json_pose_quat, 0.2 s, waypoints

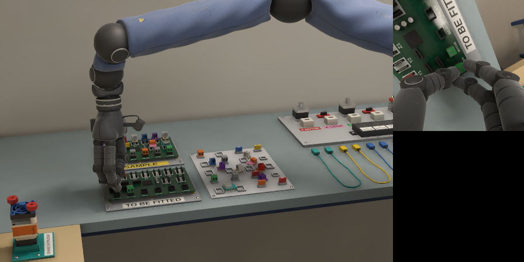R 919 132 46, -12 14 -98, -21 96 16, 0, tips 0 -10 175, 15 16 178, -15 -2 172. Base. Camera 6 1234 774, 48 -78 -39, -85 -52 -1
{"arm": {"position": [0.919, 0.132, 0.046], "rotation": [0.053, 0.111, -0.990, -0.075], "gripper": 0.000, "thumb": [0.000, -0.010, 0.175], "index": [0.015, 0.016, 0.178], "middle": [-0.015, -0.002, 0.172]}, "base": [0.000, 0.000, 0.000]}

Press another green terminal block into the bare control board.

{"arm": {"position": [0.921, 0.133, 0.042], "rotation": [0.052, 0.105, -0.991, -0.070], "thumb": [0.000, 0.016, 0.161], "index": [0.015, -0.016, 0.161], "middle": [-0.015, -0.014, 0.165]}}
